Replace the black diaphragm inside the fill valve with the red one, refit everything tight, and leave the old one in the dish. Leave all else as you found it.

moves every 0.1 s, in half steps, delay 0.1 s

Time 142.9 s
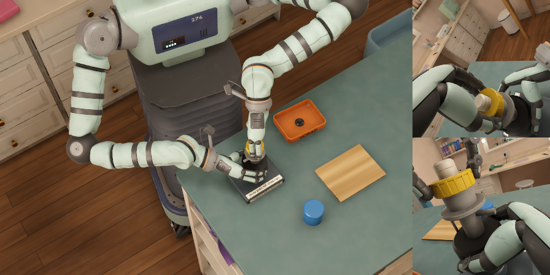C558 R512869459579542545550499413063t512502604i516577605m505578605e393860470 L511846457501600500504500600043t513492605i517436606m503437605e572784522

L500498504502598501500t501483498i500512498
L501498503499608502500t501485498
Rt506552484i501465494m500480497 L501498503499608502500t500486498m501508498
L501498503499608502500
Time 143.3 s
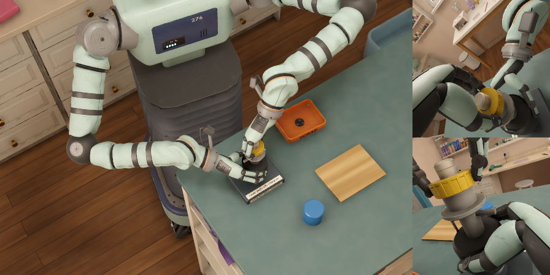C558 R512869458579542545550499413063t512502604i516577605m505578605e393860470 L511846457501600501566499575040t514489605i518436605m503437605e578794525

L501498503499608502500
L500498504502610501500
L502498505502606501500t497490499i500510499m500506499
L502498505499588502500t497497500i500503500m501502500
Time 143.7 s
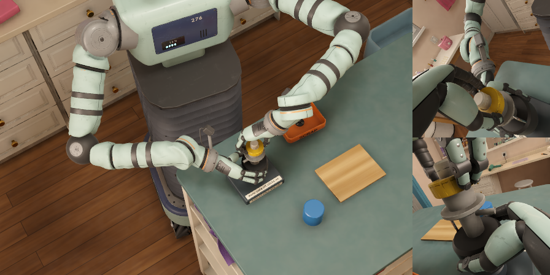C558 R511869458579542545549500413063t513502604i517577605m504578605e393860470 L510846457501600500600499503039t517488604i518436606m503437605e573805516

L504498502500564500500t496501500i500499500m500499500
L504498502500536500500t497502500i500498500
L503498503500508500500t498502500i500498500m500499500
L503498503501476498500t499502500i500498500m500498500
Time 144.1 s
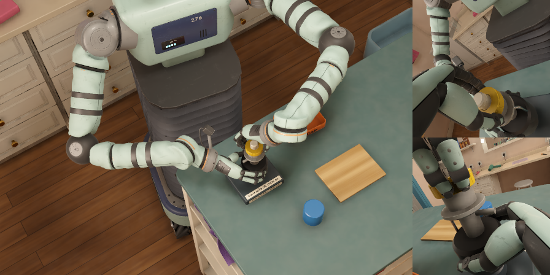C558 R511869458579542545549500413063t513502604i517577605m504578605e393860470 L510846457500600500590500456043t516490605i517433606m503435606e564808508

L503498503499448497500t499505500i500494500m501493500
L503496503498422499500t499505500m501491499
L503496503499402502500t498503500m501493499e553482554
L503498503499394502500m500498500
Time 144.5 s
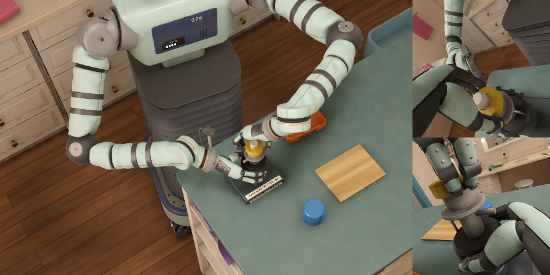C558 R511869458579542545550500413063t513502604i517577605m504578605e393860470 L510846458501600500598499481050t515493605i518430606m503431606e571807514

L501498503497394501500
L499496502497394501500t499499500m500501500
L499496502499394502500
L499496502499392502500
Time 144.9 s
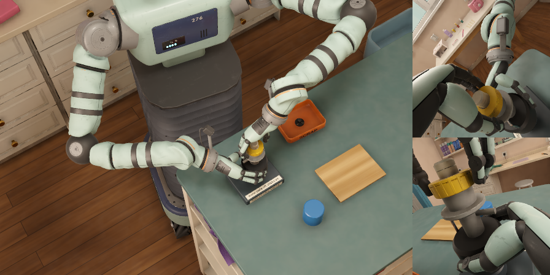C558 R511869458579542545550500413063t513502604i517577605m504578605e393860470 L511847458501600500576499565055t513495605i518427606m503427606e578797525

L499496502499392502500
L499496502500392500500
L500496500498392499500
L500496500499392497500e412436451
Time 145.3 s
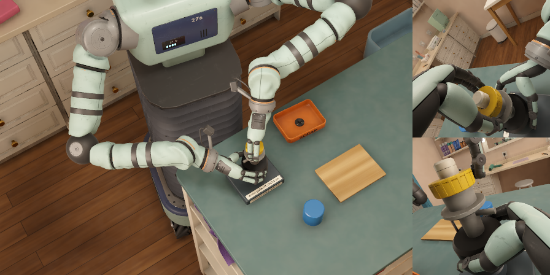C558 R511869458579542545550500413063t513502604i517577605m505578605e393860470 L511847458499600501504499600054t513494605i517427606m504427605e572784522

L502496501499394497500
L501494503499412497500
L501494503501434498500
L501496503501464498500
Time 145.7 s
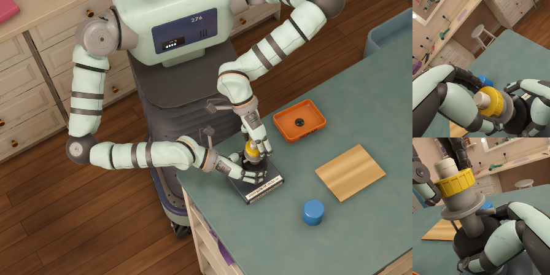C558 R511869458579542545550500413063t513502604i518577605m505578605e393860470 L511846458499600500435500576054t513494605i517427606m504427605e553772513

L501498503501488498500
hold
hold
hold
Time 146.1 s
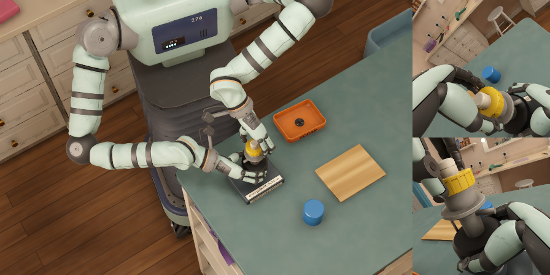C558 R511869458579542545550500413063t513502604i518577605m505578605e393860470 L511846458500600500423500564054t513494605i517427606m504427605e547769512

hold
hold
L502498501
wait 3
L501498503494500504500
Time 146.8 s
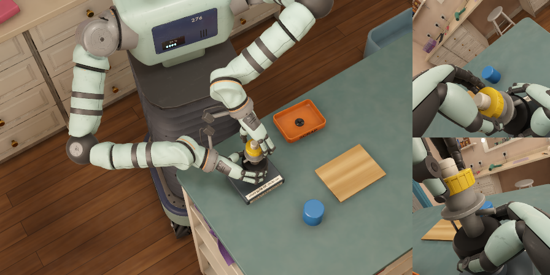C558 R511869458579542545550500413063t513502604i518577605m505578605e393860470 L511846457500600500423500564054t513494605i517427606m504427605e547769512

L502498505490500509500
L504496506483500514500
Rm499480497 L504496506476500520500
L504498506473500521500
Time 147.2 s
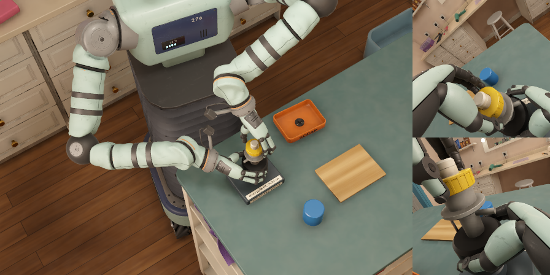C558 R511869458579542545550500413063t513502604i518577605m505578605e393860470 L511846457496600495423500564054t513494605i518427606m504427605e551770514

L504500506473500521500
L504500506473500523500e549532517
L499502508474502524500e571580511
Re503498497 L493502506478504521500e587662501
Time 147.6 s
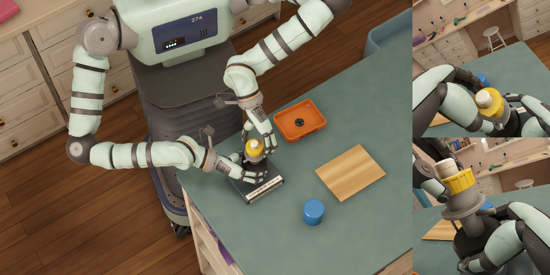C558 R511869458579542545550500413063t513502604i517577605m504578605e393860470 L511847458480595475423500564054t513494605i518427606m504427605e561774518

L503500503479500517500e575688504
L514498502480496515500e550646520
L509500504477498518500e532612527
L502500505473500521500e525594533
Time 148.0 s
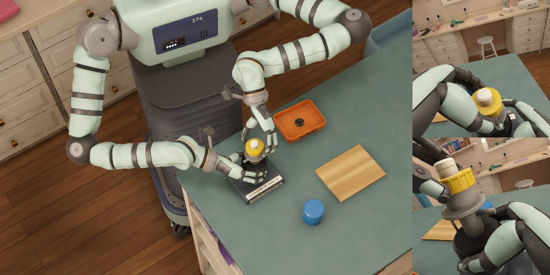C558 R511869458579542545550500413063t513502604i517576605m504578605e393860470 L511847458465584459423500564054t513494605i518427606m504427605e576806520

L502504505473500523500e522586536
L503502503471500522500e516576538
L502502505471500522500e513572541
L500502504473500523500e508570543
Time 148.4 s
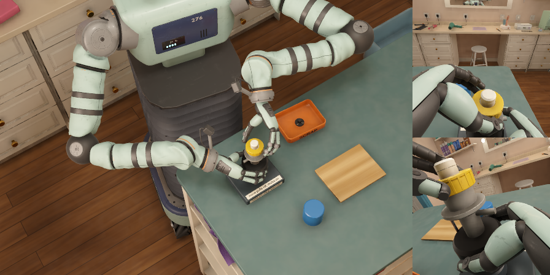C558 R511869458579542545550500413063t513502604i517577605m504578605e393860470 L511847458453567443423500564054t513494605i518427606m504427605e581824528

L500504504473500523500e503570543
L500504504473500523500e501570544
L501504503473500523500e495572546
L501502503473500521500t500498500m500503500e489570545
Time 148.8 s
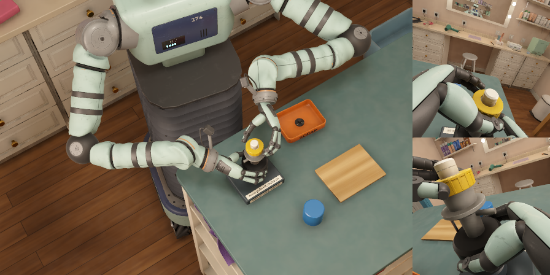C558 R511869458579542545550500413063t513502604i517577605m504578605e393860470 L511847458443545431423500564054t513494605i518427606m504427605e582839537

L501502503480500515500t500496500i500503500m500505500
L501502503487500510500m500505500e490534522
L499500502493500506500t500496500m500505500
Lt500496500i500503500m500505500
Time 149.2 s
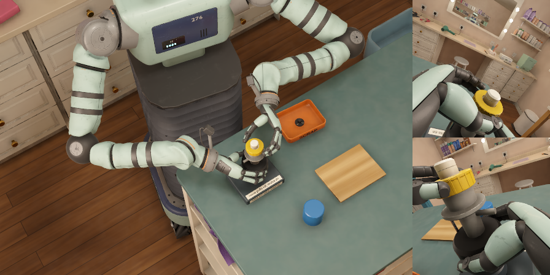C558 R512869458579542545550500413063t513502604i517577605m504578605e393860470 L512847458438527426423500564048t513491605i517429606m504431605e581850545

Lt500496500m500505500
Lt500501500i500504500m500499500
Li500505500m500499500
hold
L500498500500510500500t500499500i500501500m500501500e507494509
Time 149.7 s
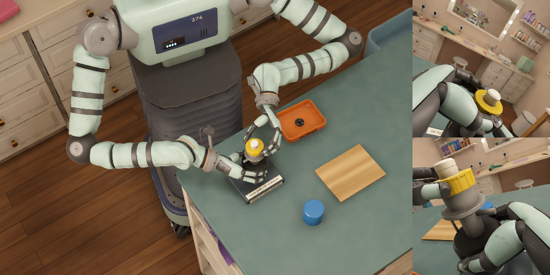C558 R512869458579542545550500413063t513502604i517577605m504578605e393860470 L512847458438526426423500564045t513490605i517433606m504432606e580851545

L502498501500518500500t501477496i500515497m500508498e513490521
L502496501500522500500t504457484i499528490m500516495e514490523
L503496499500524500500t506447471i499538483m500521492e512490523
L503498499500524500500i500537484m501520493e513488521
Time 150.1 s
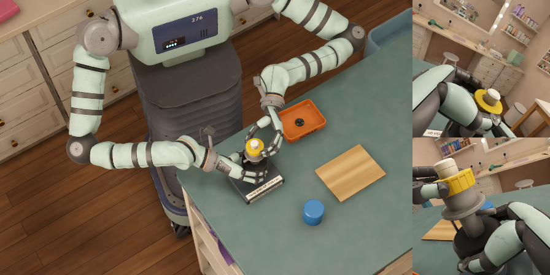C558 R512869458579542545550500413063t513502604i517577605m504578605e393860470 L512847458430526433431500572040t513487605i517435605m503434605e583850549

L500498500500522500500t507447469i500538483m501521493e511486516
L502496501500522500500t506448470e511484514
L503494499498522499500i499539483m502516495
L502492501498516499500e509486504
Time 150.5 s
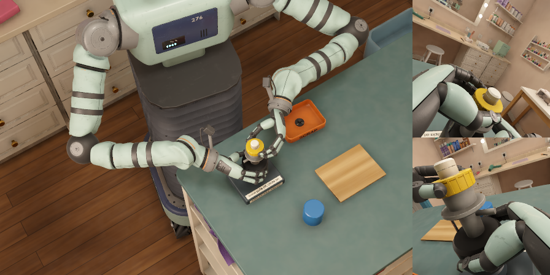C558 R512869458579542545549499413063t513502604i517577605m504578605e393860470 L512848458420526446444499583036t515486605i518435605m502439604e585848553

Le504496502
hold
hold
L499494502498510499500
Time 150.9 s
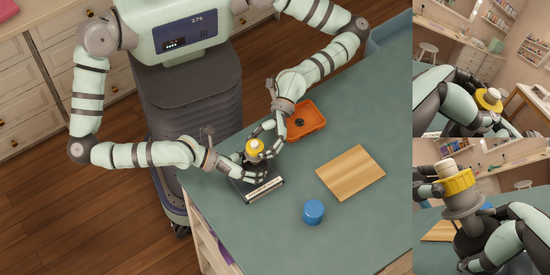C558 R512869458579542544549499413063t513502604i517577605m503578605e393861470 L512848458417526451449499586036t515486605i518435605m502439604e586847553

L501494503498516499500
L501494503498518499500
L500492500498518499500
L501492503
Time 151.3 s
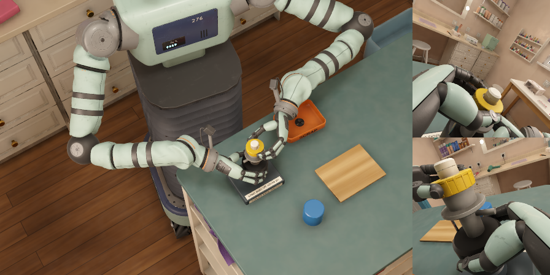C558 R512869458579542544548499413063t513502604i517577605m503578605e393861470 L512848458413526458457499590036t515486605i518435605m502439604e587843553

L500492504498506499500
Lt504448469
hold
L500496504500500500500
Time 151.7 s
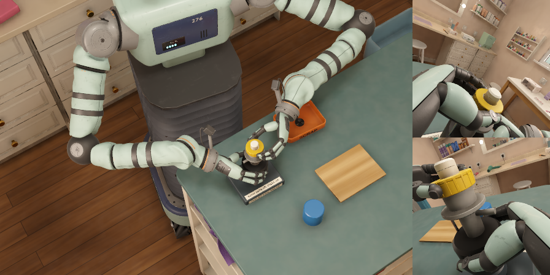C558 R512869458580542543548499412063t513502604i517577605m503578605e393861471 L512848457412526460459499591036t515486605i518435605m502439604e588840553

Rt504552484
hold
hold
L500496504500500500500
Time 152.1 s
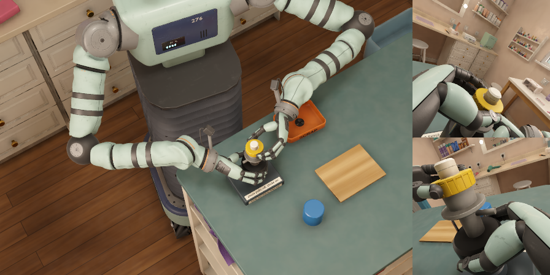C558 R511869458580542544548499412063t513502604i517577605m503578605e393861470 L511848457412526459458499591036t515486605i518435605m503439604e588841552

hold
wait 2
Lt504450472i498538484m501514496
Lt500472492i499520496m501507499
L502496505t500501500i500500501m500501500
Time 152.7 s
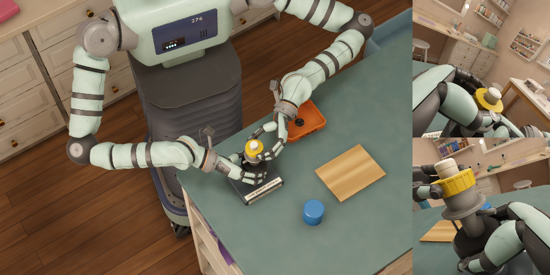C558 R511869457579542544548499413063t513502604i517577605m503578605e393861470 L511848457413526458456498590036t515486605i519435605m503439604e587842552

Li500499500m500499500
Lt500501500i500499500m500499500
Lt500501499i500499499m501498499
Lt500502499i500498499m501497499
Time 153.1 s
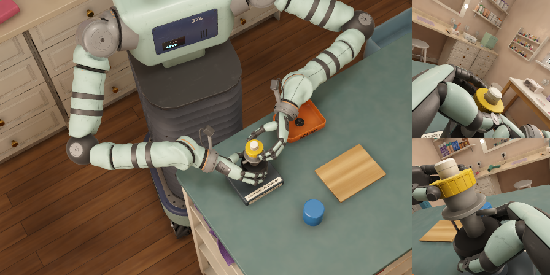C558 R511869457579542544549500413062t512503604i517577605m503578605e393860470 L512848457413526459457499590041t514489605i519432606m502437605e588841552

Lt499509499i499492500m501490500
Lt499511500i499485500m502483501
Lt499510500m502480500
Lt499505500i499494500m501491500
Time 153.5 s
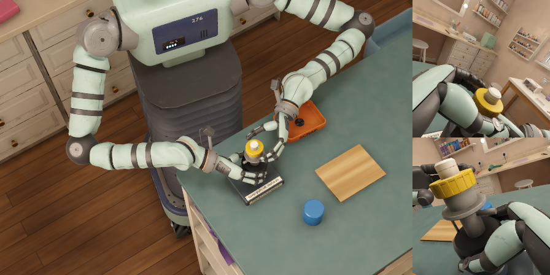C558 R511869458579542545550500413062t512503604i517577605m503579605e393860470 L512847458412526459458499591062t514497604i518421606m503424605e588841553

Lt499501500i500501500m499500500
Li500504500m499505500
Li500504500
Li500503500
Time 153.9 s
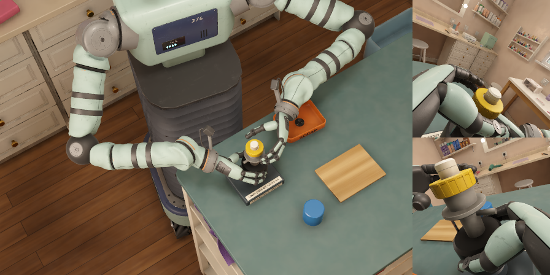C558 R511869458579542545550500413062t512503604i517577605m503579605e393860469 L512848458412526459458499591066t513499604i518420605m503421605e588841552

hold
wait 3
L510492507498504499500
L525484513496508498500
L545478513502502496500t500503500i500497500m500498500
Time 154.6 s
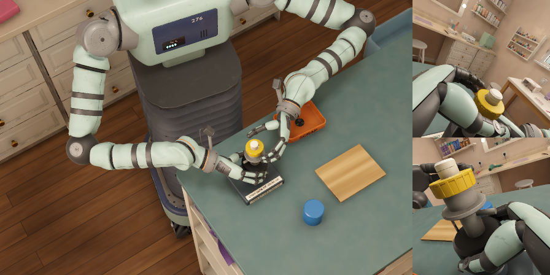C558 R511869458579542545550500413063t512503604i517577605m503579605e393860469 L512847458412526460459499591065t513499604i518422605m503422605e588840553

L562476503508494492500
L563480486511488485500
L554488467515484480500
L546498455519480478500
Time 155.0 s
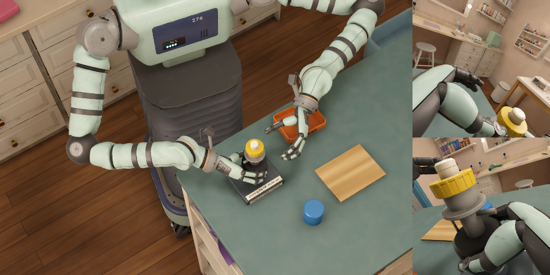C558 R512869458579542545550500413062t512503604i517577605m503579605e393860469 L526843456416536458454497589070t512502604i518420605m503420605e593825557

L542504453521478476500
L539510456519480476500e488464451
L535518461519480476500
L534526462519480476500
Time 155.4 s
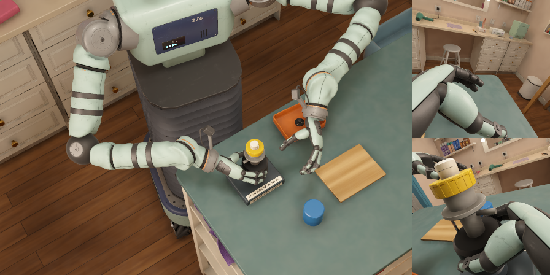C558 R512869458579542545550500413063t512503604i517577605m503579605e393860469 L536846446431556453441494580070t512502604i518420605m503420605e592815549

L531534463519480476500
L530542465519478476500
L528546466519478476500
L525546467519480478500
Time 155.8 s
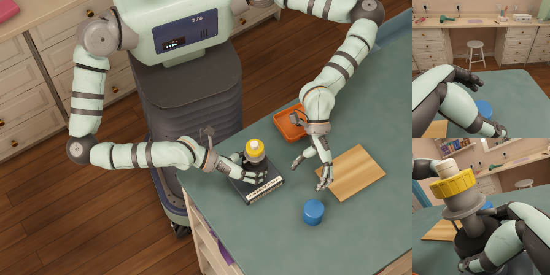C558 R512869458579542545550500413063t512503604i517577605m503579605e393860470 L543854438447571454429494571070t512502604i518420605m503420605e588814539

L525548467519480478500
L520544474518482479500
L514538482514484482500
L507530490511488485500
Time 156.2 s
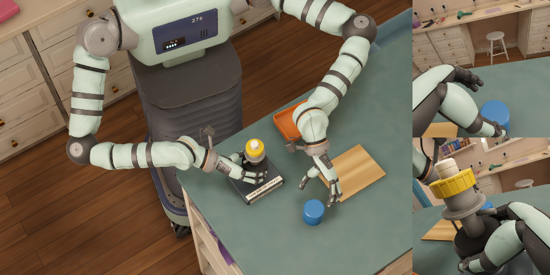C558 R512869458579542545550500413063t512503604i517577605m503579605e393860470 L550867430469586460418497558070t512502604i518420605m503420605e582817527

L502520496507492490500
L499510502
L498502504501498498500
hold
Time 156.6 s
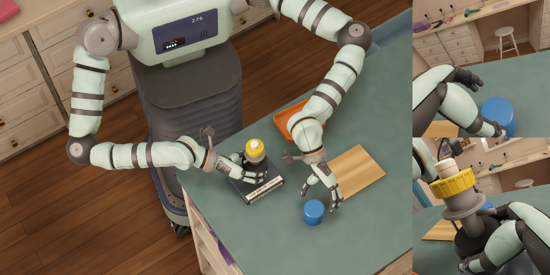C558 R512869458579542545550500413063t512503604i517577605m504579605e393860470 L551871429476589462416500554070t512502604i518420605m503420605e579819523

L499496502
hold
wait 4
L494510498
L492526492e489512486
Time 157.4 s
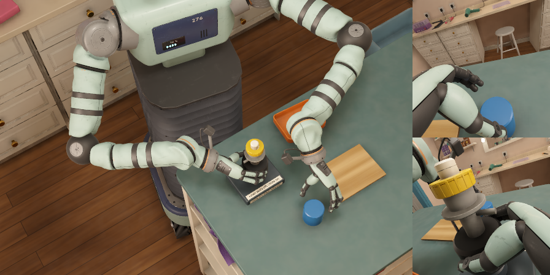C558 R512869458578542545550500413063t512503604i517577605m504579605e393860470 L551871429476590462415500553070t512502604i518420605m503420605e578819522

L493536495
L496540498t500496501i500502500m500503501
L497532501t500494501i500504500m500506501
L499522502t500494500i500504500
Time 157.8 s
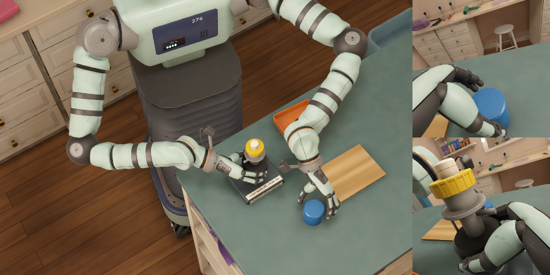C558 R512869458578542545550500413063t512503604i517577605m504579605e393860469 L549880428476590462415500553067t513501605i518421605m503421605e576823520

L498512504t500497500i500504500m500505500
L501502503500502500500t500498500i500504500m500505500
Lt500497500i500504500m500505500
Li500505500m500505500
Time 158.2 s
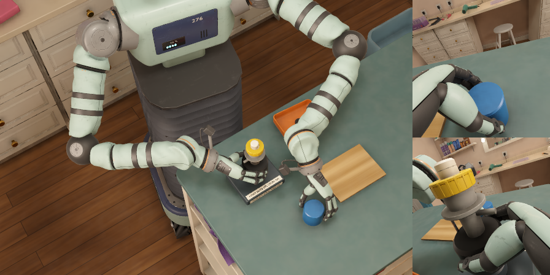C558 R512869458578542545550500413063t512503604i517577605m504579605e393860469 L549883428476590463416500554057t513496605i518426605m503428606e576825520

L499496502t500497500i500505500m500505500
Lt500500499i500505500m500502500
Lt500502500i500505500m500500499
Lt500501500i500500499m500501500
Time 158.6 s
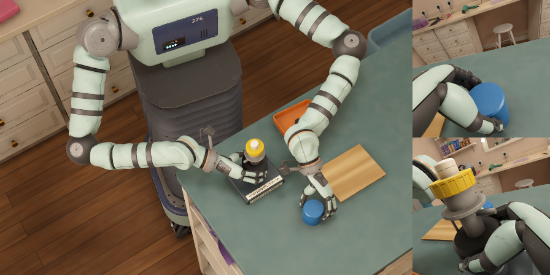C558 R512869458578542545550500413063t512503604i517577605m504579605e393860469 L549883428476590463416500554052t513495604i518431605m503431606e576825520

Lt501481499i500510499m500507499
Lt503461492i499520496m501513497
L499494502t504451483i499530492m501517495
L498478504t504453484
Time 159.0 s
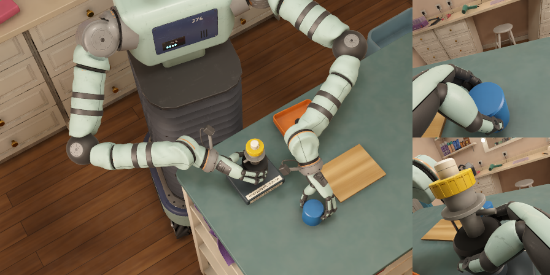C558 R512869458579542545550500413063t512503604i517577605m504579605e393860469 L549883428476590463416500554048t513492605i518432605m503432605e576825520

L496458505t504453482i499532490m500520494
L485434513500502500500
L475414522500504500500m501520494e510450507
L466404527500506500500e508444506
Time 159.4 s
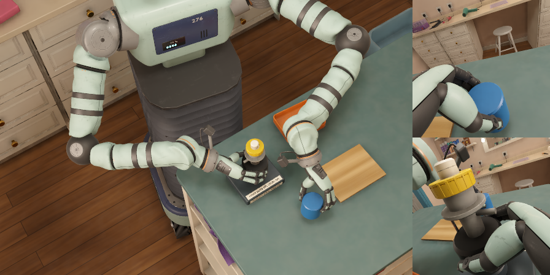C558 R512869458578542545550500413063t512503604i517577605m504579605e393860469 L547872430476589463416500555047t513492605i515432605m502433605e577821521

L462402532500506500500e506446507
L460404533502508501500e502448505
L460404531502508501500e501446507
L460404531500508500500
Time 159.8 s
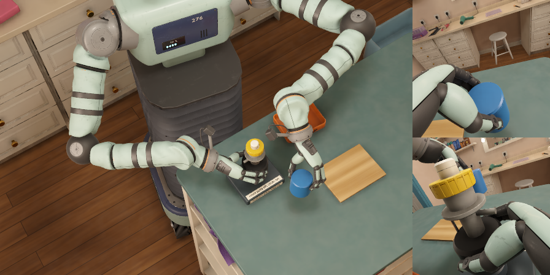C558 R512869458579542545550500413063t512503604i517577605m504579605e393860470 L539851436474589464419500559047t513492605i515432605m502433605e579808523

L460404533500506500500
L453410538502506501500
L443422545502508501500
L431446553500508500500
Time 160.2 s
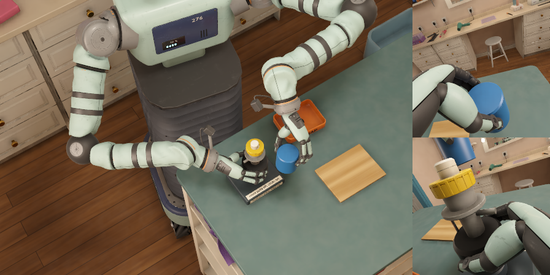C558 R512869458579542545550500413063t512503604i517577605m504579605e393860470 L529832444472589465422500563047t513492605i515432605m502433605e578797525

L424470559500508500500
L430490555502508501500t502453482
L443502545502506501500
L464512528
